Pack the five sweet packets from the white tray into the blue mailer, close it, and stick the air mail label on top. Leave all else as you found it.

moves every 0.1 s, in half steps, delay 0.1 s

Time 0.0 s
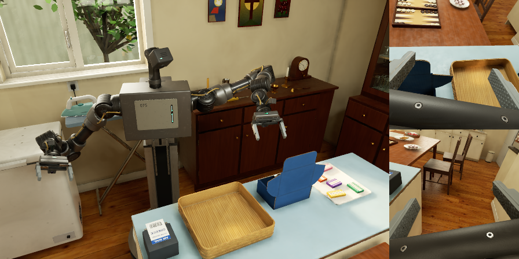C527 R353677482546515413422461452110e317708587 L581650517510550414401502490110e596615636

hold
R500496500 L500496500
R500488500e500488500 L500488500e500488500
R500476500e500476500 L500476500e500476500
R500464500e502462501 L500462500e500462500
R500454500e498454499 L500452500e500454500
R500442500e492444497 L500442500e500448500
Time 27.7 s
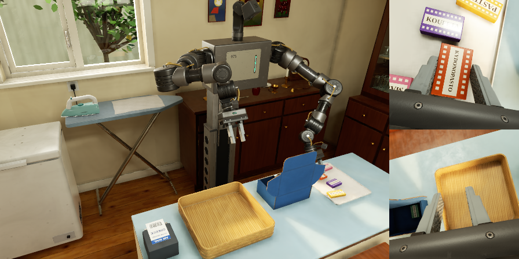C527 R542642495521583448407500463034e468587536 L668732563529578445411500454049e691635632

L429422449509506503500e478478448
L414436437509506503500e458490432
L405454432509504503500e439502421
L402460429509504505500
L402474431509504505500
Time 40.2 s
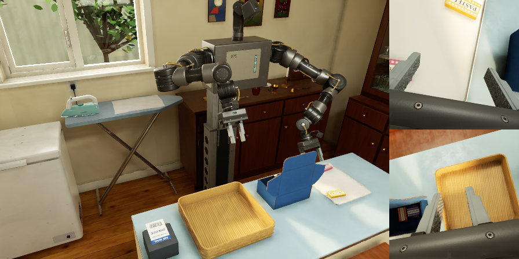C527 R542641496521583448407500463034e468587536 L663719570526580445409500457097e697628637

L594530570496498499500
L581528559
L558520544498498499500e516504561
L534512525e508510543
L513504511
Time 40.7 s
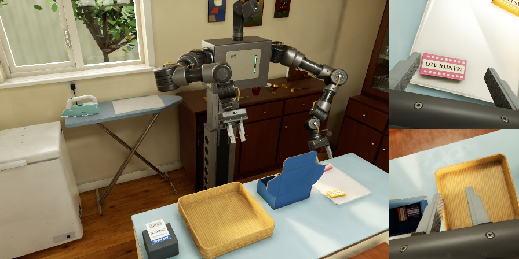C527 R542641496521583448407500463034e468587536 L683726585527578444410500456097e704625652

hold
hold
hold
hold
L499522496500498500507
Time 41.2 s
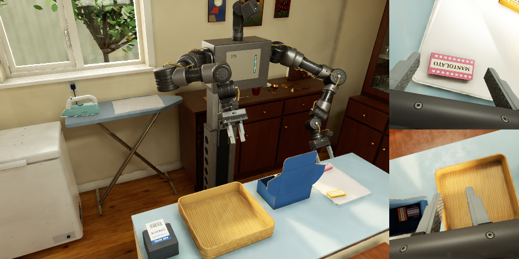C527 R542642495521583448407500463034e468587536 L685727587528578444410500456097e705626656

L501546492500496500508
L501560492500496500500
L502554494500496500500
L501536498
L500514500
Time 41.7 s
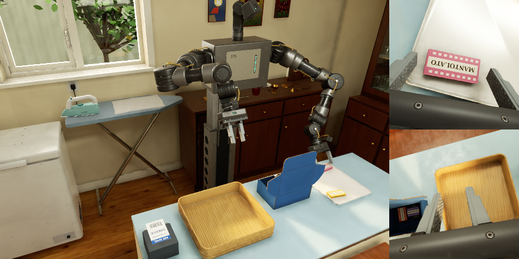C527 R542642495521583448407500463034e468587536 L685736585529578445411500454105e701633652

hold
L499498502500500500475
hold
hold
hold
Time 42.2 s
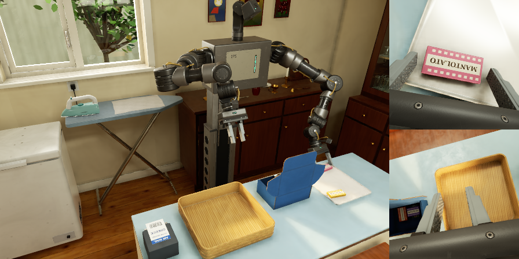C527 R542641496521583448407500463034e468587536 L685738585529578445412500453105e700634652

hold
hold
hold
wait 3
L498474499
L493448495500502500500
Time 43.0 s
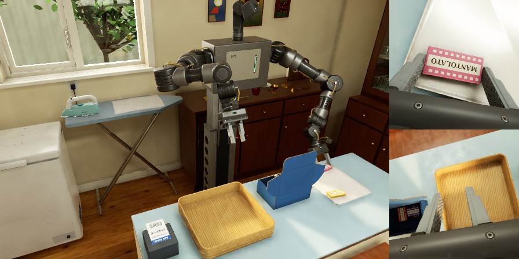C527 R542641496521583448407500463034e468587536 L685738585529578445412500453083e700634652

L477426481498504499500
L455424467500504500500
L432436448500504500500e495480456
L417450434500504500500
L410464430500504500500
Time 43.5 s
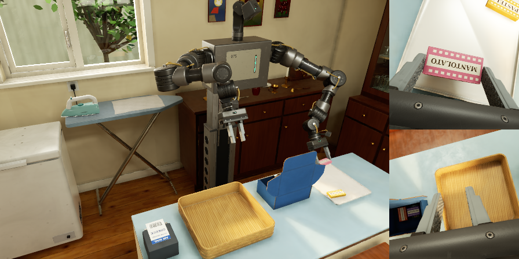C527 R542641496521583448407500463034e468587536 L677723580528578444411500455083e703627650

L408468431500504500500
L410470432
L409470433500504500500
L408474431
L406478430e430534424
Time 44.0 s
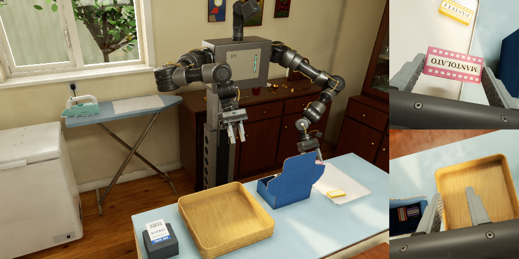C527 R542641496521583448407500463034e468587536 L656716563526578443409500458083e693632633

L406486430500502500500e421532423
L406490430
L406498430500504500500
L406502430
L408504431
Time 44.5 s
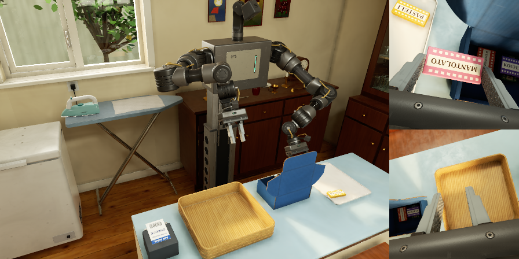C527 R542642495521583448407500463034e468587536 L634713546525578443408500460083e675639615

L406504430500502500500
L406506430
L410504432500502500500
L425504443
L445502459
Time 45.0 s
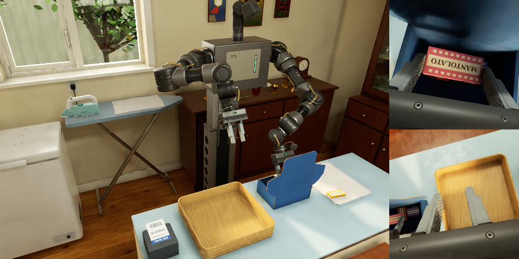C527 R542641495521583448407500463034e468587536 L612714529524578443408500461083e652641601

L469500478498502499500
hold
hold
hold
hold
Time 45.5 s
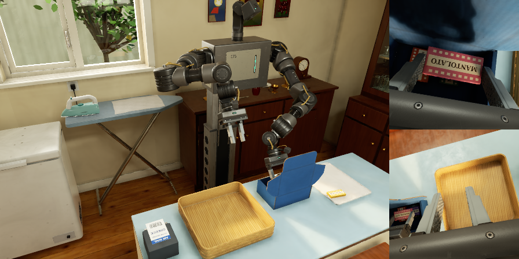C527 R542641496521583448407500463034e468587536 L604714524524578442407500462083e643641598

L501520498
L502542494
L502566494
L502572494
L501566496
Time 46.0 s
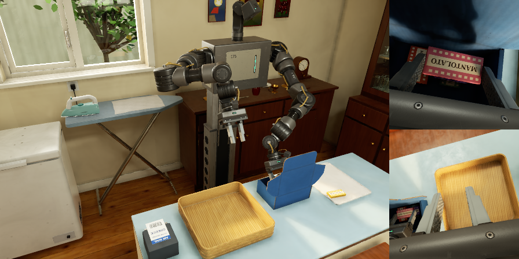C527 R542641496521583448407500463034e468587536 L605721523524578442408500462083e641642598

L501550498499500502512
L500528500
hold
hold
hold
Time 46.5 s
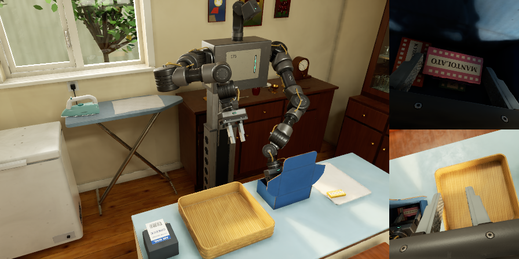C527 R542641496521583448407500463034e468587536 L605732522523578442408500462095e635645599

hold
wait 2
L500474500
L504446501
L521420506500502500500
L545418512500504500503
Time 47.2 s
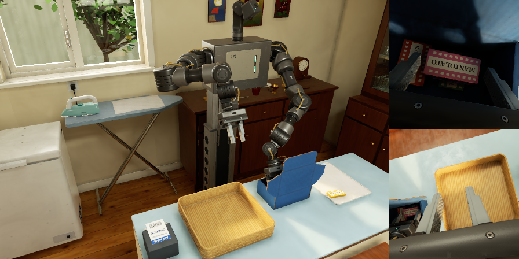C527 R542642495521583448407500463034e468587536 L605727522523578442408499462095e638643598

L578442519498504499500
L601474526496506499500
L619498530496506499500
L619502530496506499500
L619502530498506499500
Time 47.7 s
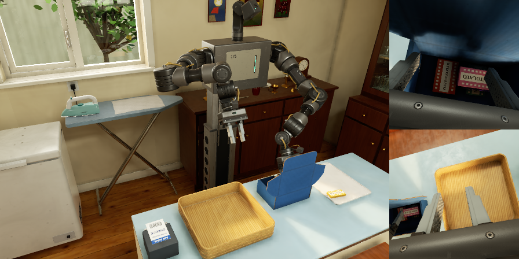C527 R542641496521583448407500463034e468587536 L623716527522577440406499466098e661637603

L616502531498508499504
L619500530496508499500
L618502532496508499506
L619502530496506499500
L618506527498506499500e560472553
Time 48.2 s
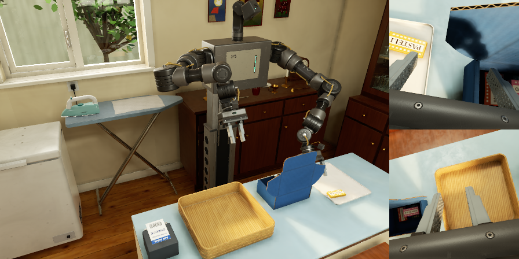C527 R542641496521583448407500463034e468587536 L651716534519575437404500471104e682629615

L609520509496508499500e537488539
L597536490496508499500e512504519
L564548474
L534542465498504499500
L509528476
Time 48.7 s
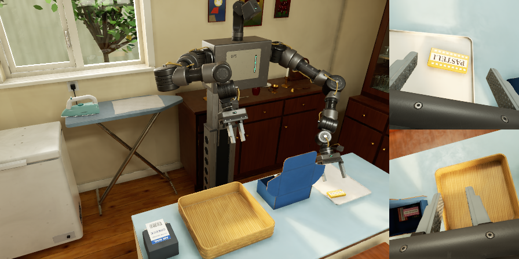C527 R542641496521583448407500463034e468587536 L676722535516573434403500477104e689628623

L500512489
hold
hold
hold
L502514494
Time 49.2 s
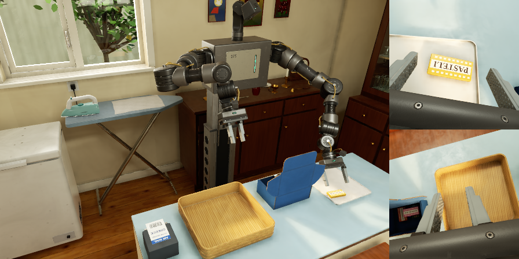C527 R542641496521583448407500463034e468587536 L677726532515573433403500478104e686631621

L501530490
L503542486
L503544486
L503540486
L501536490
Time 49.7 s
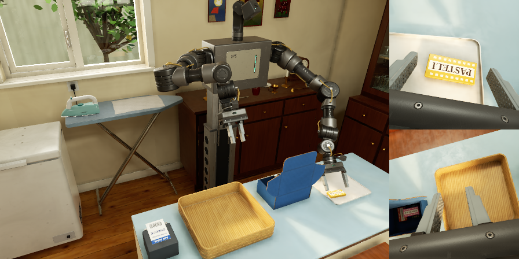C527 R542642495521583448407500463034e468587536 L677732530515573433403500478104e681636619

L502520494
hold
hold
L500498500500498500475
hold
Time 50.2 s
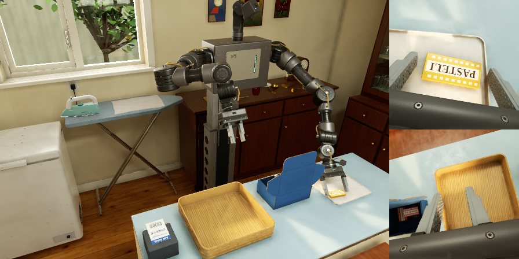C527 R542641496521583448407500463034e468587536 L677737528515573433403500478104e676640617

L500500500
hold
hold
hold
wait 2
L498476506
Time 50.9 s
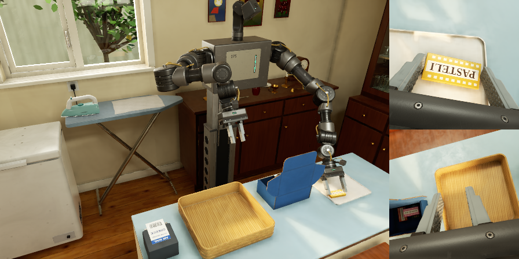C527 R542641496521583448407500463034e468587536 L678737528516573433403500477084e676640617

L495452515
L483428530498496499500
L462426546500492500500
L431434537500492500500
L409446518500492500500e503478486
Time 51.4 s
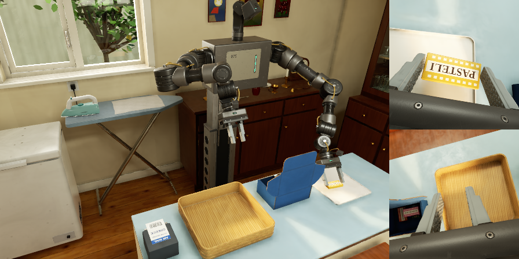C527 R542641496521583448407500463034e468587536 L673725535518573434404500474084e686632621

L393458502500494500500
L389460496500494500500
L388464494500494500500
L388470492500492500500
L388476486
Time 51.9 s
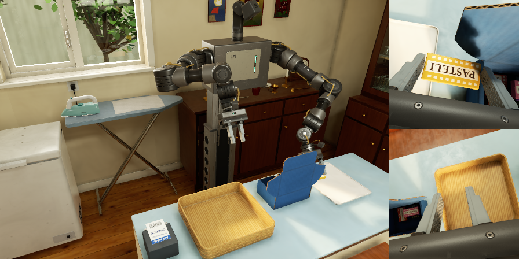C527 R542642495521583448407500463034e468587536 L648715535522573435405500469084e682630616

L388484479500494500500
L387492470500494500500
L388500464500494500500
L391506461500496500500
L399508462500496500500
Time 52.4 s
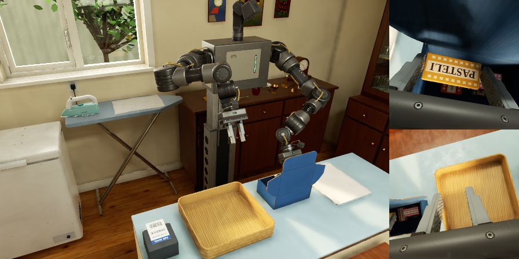C527 R542642495521583448407500463034e468587536 L621712528525573436407500464084e664638606

L416506468
L435504475500498500500
L464502487
hold
hold
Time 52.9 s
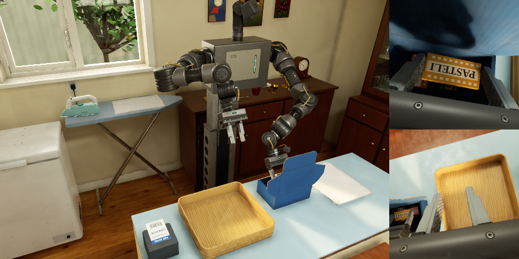C527 R542641495521583448407500463034e468587536 L605714522526573437407500462084e645642599

hold
hold
L501516496
L502534494
L503552492
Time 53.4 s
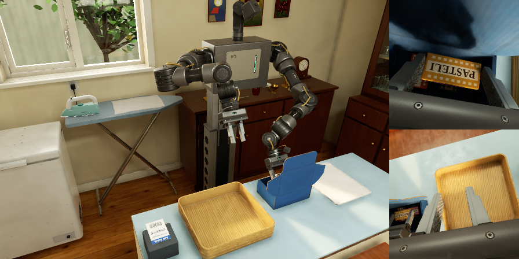C527 R542641496521583448407500463034e468587536 L606715522526573437407500462084e645642599

L502556494
L503552497
L501540498500500500511
L500522500
hold
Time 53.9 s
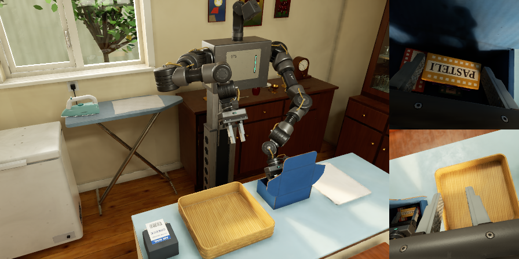C527 R542641496521583448407500463034e468587536 L606727521526573437407500462084e639644599

hold
hold
hold
R508508501500492500500e497494501 L499474502
R516520502501482503500e492494504 L498446506500502500493
R525532502501470503500e493496502 L497414503500510500500
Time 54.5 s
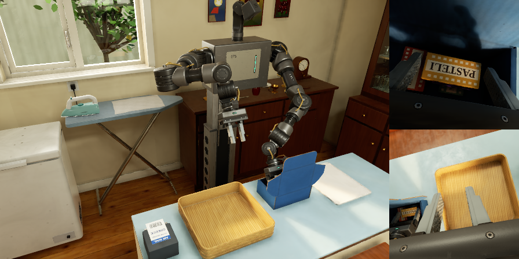C527 R543642496522583448408500461034e468586536 L606726521526573437407500462095e639645599

R531540503501464504500e496504501 L497398501502518501485
R535544504501460503500e496516499 L495396496503528499500
R537546505503458503500e501522498 L494400492504536499487
R535544502503460503500 L494410492504540499500
R535544504501460504500 L494410492504540499488
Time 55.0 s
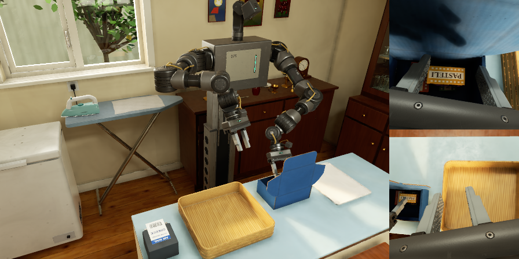C527 R550651496532584457422498437034e467588537 L604704521515574434402501478062e652635598

R535544504501460504500 L494412494504540499500
R534546506503458503500 L494412494504540499487
R533546503503458503500 L492412493504540499500
R532544505501460503500 L494414494504540499488
R532544505501460504500 L493412491504540499500
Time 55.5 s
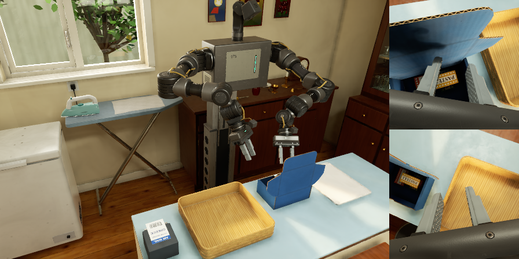C527 R558662497541586472448497415034e471594535 L603683519494576435401502511037e662621596

R532544505502460505500 L498418489504540499493
R532546505502460505500 L499428478504540499500
R533544503501460503500 L506444464504540499497
R530546504501460503500 L512462443506540500500
R530544504503460503500 L515478429504540499500
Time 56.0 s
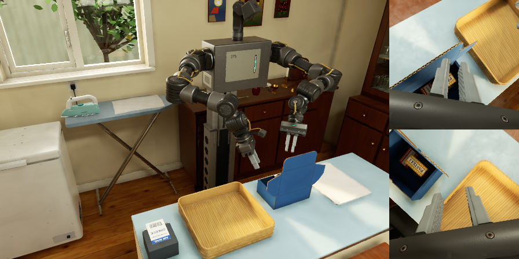C527 R566673498545588487479497402034e480599534 L603665515474578443410502543015e667607595

R530546504502460505500 L517492430504532499500
R531546503502460505500 L515500441502524501500
R530546504502460505500 L510502465500514500500
R528542506501462504500
R525534507501468504500
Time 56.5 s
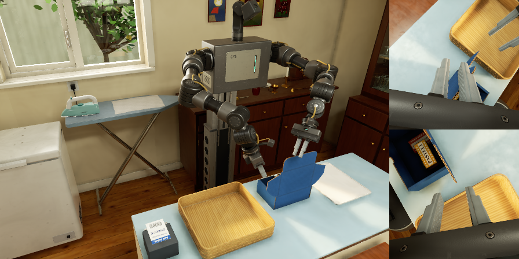C527 R573684499543590505512499401034e496602532 L606663501462580454423500564015e658601589

R518524504501476503500
R510512501
R502506501500494500500
hold
R498500499
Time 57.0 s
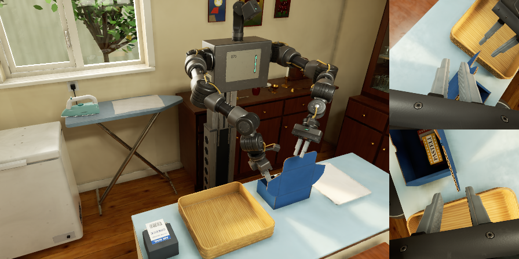C527 R577690500540591513530500404034e507603533 L606663501462580453423500564015e658601589

hold
hold
hold
R508518503 L500520500500498500500
R515538505 L499540502
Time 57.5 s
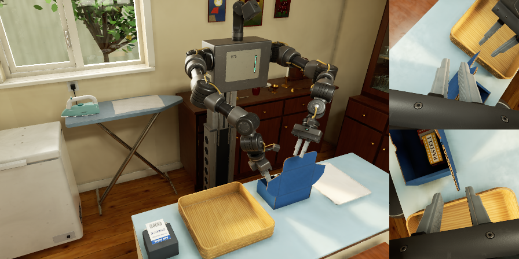C527 R577690500540591513530500405034e507603533 L606663501462580453423500564015e658601589

R520552509 L499554504502498501500
R523546506500498500500 L501548504
R515530505 L501530503
R508512503 L501514503
hold
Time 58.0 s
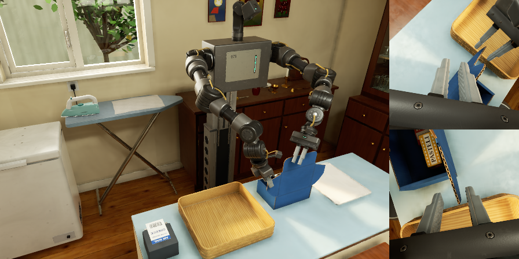C527 R581699501540591513531501405034e514609535 L606673501462580454422499563015e657607589

R497498501500500500466
hold
R500500500
hold
hold
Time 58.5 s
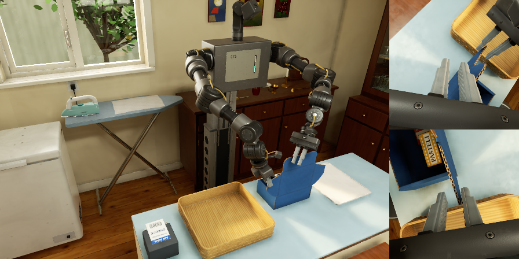C527 R581699501540591513531500405015e514610535 L606673501462580454422500563015e657607589

hold
hold
hold
L492502523
L483506543
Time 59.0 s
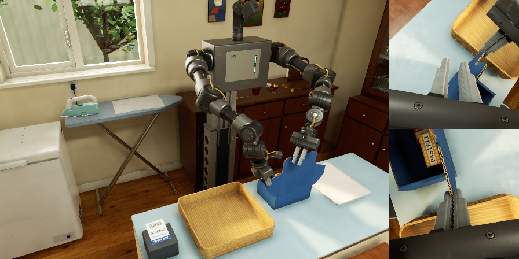C527 R581699501540591513531500405002e514610535 L606673501462580453422500563015e657607589

L476516561
L475528565
L474546561
L473562552502500501500
L467566545
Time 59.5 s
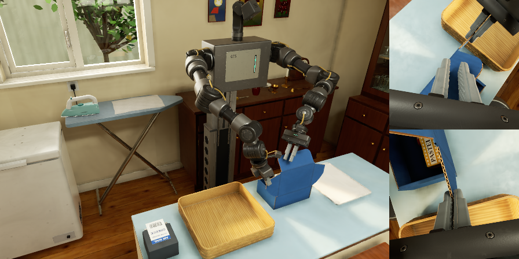C527 R581699501540591513531499405002e513610535 L601677514462580453422500563014e665612594

L459560538
L462552529
L475550517
L486540510
L494522506
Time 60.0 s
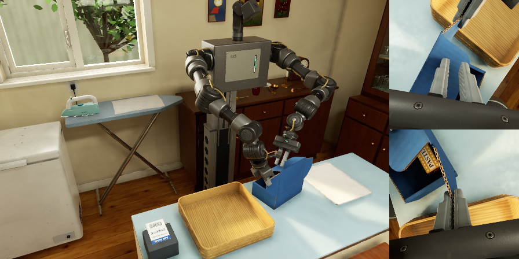C527 R581699502541590513532499405003e513610535 L594689521462579452422500562015e664621597

L503490510
L512466519
L539450529503504497500
L567444532504508495500
L592450529506512496500
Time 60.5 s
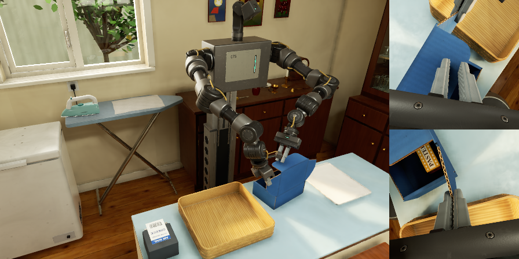C527 R581699501540591513531500405002e514609535 L598683525462580454423500564015e667619598

L603458522506514496500
L607466517506516494500
L607470517506516494503e551450531
L608480518506516494500
L609496516507518492509
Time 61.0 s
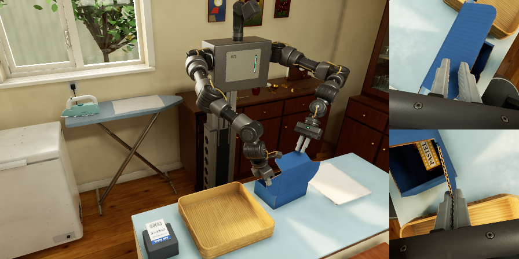C527 R581699501540591514531501405002e514609535 L622674530461584462431500572018e682608606

L608522513507522492500
L601542509508524490507
L593560506508524490500
L583564504508522490503
L571558504507518492500
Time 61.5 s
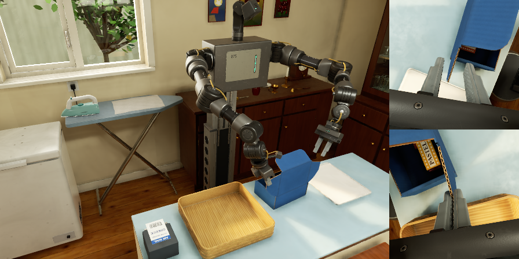C527 R581699501540591513531500405002e514609535 L646682533461588475445500584034e686603609

L552542504505514493500
L529522502
hold
hold
L498500499
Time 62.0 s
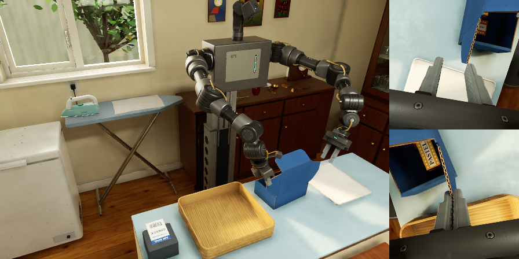C527 R581699501540591513531500405002e514609535 L655689533462590480452499588034e683605606

hold
hold
L486510514500494500500
L475518527501488498500
L469530533501486498500
L470532525498488499500
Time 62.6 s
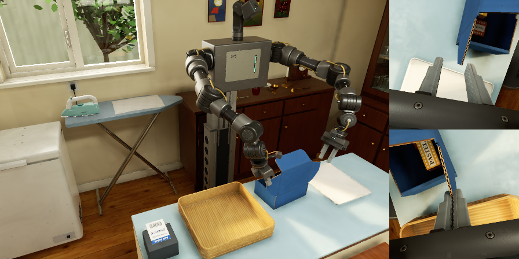C527 R581699501540591514531500405002e514609535 L653691535463591479449499586034e685606608

L474538512500492500500
L480536497
L487526493500498500500
hold
hold
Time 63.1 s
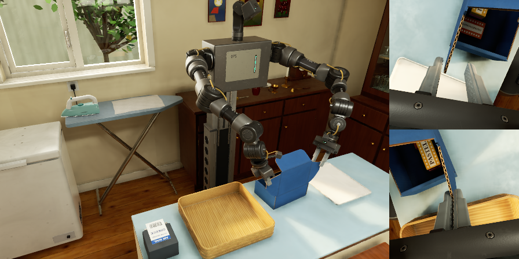C527 R581699501540591513531500405002e514609535 L647699538465591477444500583034e684612610

L502500501500500500466
hold
L500500500
hold
hold
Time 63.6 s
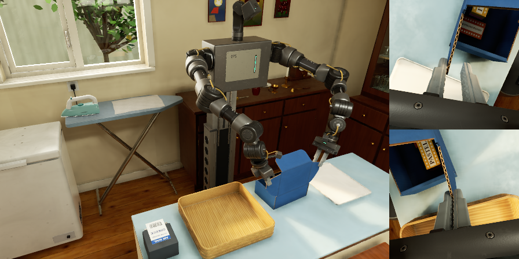C527 R581699501540591513531500405002e514609535 L647699538465591477444500583015e684613610

hold
hold
hold
R498500506500510500500 L497498503500490500500
R496500511500520500500 L494498506500480500500
R494500517498530499500 L491498507500472500500
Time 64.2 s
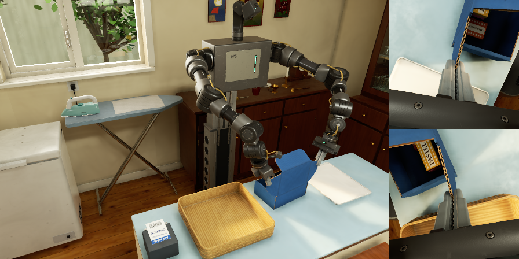C527 R581699501540591513530500404002e513609535 L647699538466591476442500582002e685613610

R494500521498534499500 L491500507499470502500
R496500522500538500500 L489498507499466502500
R500500519500538500500 L490498505499464502500
R502500518500538500500 L490500505499464502500
R502500518500536500500 L490500503499466502500
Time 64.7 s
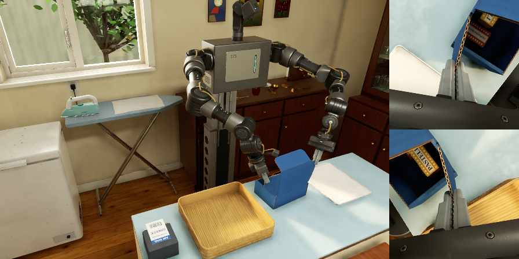C527 R580699506542591500502499400002e501612534 L645699539473591468424500564002e688616615

R504500518500536500500 L489500502499464502500
R504500518501536498500 L487500500500464500500
R505500517500536500500 L487500500500464500500
R507500517500536500500 L487500500500466500500
R508500518500536500500 L488500498499466502500
